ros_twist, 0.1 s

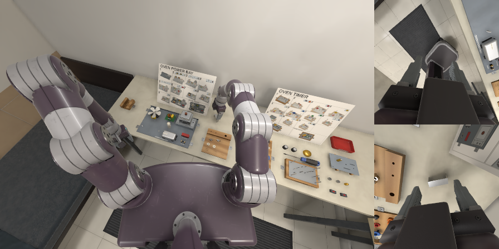R 571 -221 88, 0 1 -100, 98 18 0, 73. L 311 330 208, 0 1 -100, 47 -88 -1, 62. Base. Camera 22 -11 908, 49 0 -87, -1 -100 -1

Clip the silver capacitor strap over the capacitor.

right_twist: {linear: {x: 0.007, y: -0.006, z: -0.012}, angular: {x: -0.05, y: 0.00, z: 0.08}}
right_gripper: {position: 0.073}
left_twist: {linear: {x: 0.000, y: 0.000, z: 0.000}, angular: {x: 0.00, y: 0.00, z: 0.00}}
left_gripper: {position: 0.062}
cmd_vel: {linear: {x: 0.000, y: 0.000}, angular: {z: 0.00}}
